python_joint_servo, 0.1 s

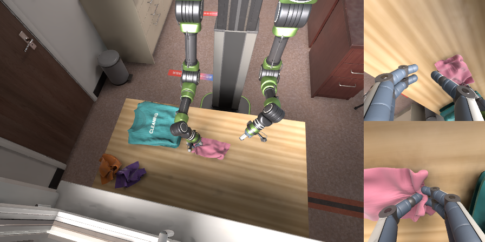R joints 0 11 84 40 -94 93, 535 -150 796, 0 -1 -100, 1 -100 1, 0, tips 0 -11 144, 12 2 146, -12 2 145. L joints 1 -3 118 37 -83 143, 475 139 912, 0 -18 -98, 70 -70 12, 25, tips 0 22 145, 12 -21 146, -12 -20 147. Torso joints 648. Base. Camera 951 5 2022, -41 -19 -89, -21 97 -11
right.servo_j([-0.004, 0.195, 1.462, 0.692, -1.636, 1.623])
right.gripper.move(0.000)
right.move_thumb(0.000, -0.011, 0.144)
right.move_index(0.012, 0.002, 0.146)
right.move_middle(-0.012, 0.002, 0.145)
left.servo_j([0.019, -0.053, 2.061, 0.639, -1.454, 2.490])
left.gripper.move(0.025)
left.move_thumb(0.000, 0.022, 0.145)
left.move_index(0.012, -0.021, 0.146)
left.move_middle(-0.012, -0.020, 0.147)
torso.move(0.648)
base.move(0.000, 0.000, 0.000)

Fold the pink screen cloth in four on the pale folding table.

right.servo_j([-0.009, 0.188, 1.503, 0.693, -1.655, 1.655])
right.gripper.move(0.001)
right.move_thumb(0.000, 0.016, 0.128)
right.move_index(0.012, -0.019, 0.133)
right.move_middle(-0.012, -0.019, 0.133)
left.servo_j([0.019, -0.053, 2.062, 0.639, -1.455, 2.490])
left.gripper.move(0.026)
left.move_index(0.012, -0.020, 0.146)
